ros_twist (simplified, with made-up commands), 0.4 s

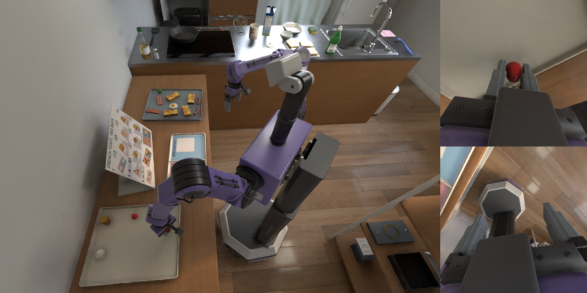R 379 -190 278, 0 0 -100, 0 -100 0, 94. L 283 476 51, 0 1 -100, -9 -100 -1, 26. Base. Camera -46 565 1044, 33 -50 -80, -82 -57 2

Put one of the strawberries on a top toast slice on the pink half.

right_twist: {linear: {x: 0.000, y: 0.000, z: 0.000}, angular: {x: 0.00, y: 0.00, z: 0.00}}
right_gripper: {position: 0.094}
left_twist: {linear: {x: 0.159, y: -0.157, z: 0.064}, angular: {x: -0.02, y: -0.01, z: 0.22}}
left_gripper: {position: 0.025}
cmd_vel: {linear: {x: 0.000, y: 0.000}, angular: {z: 0.000}}
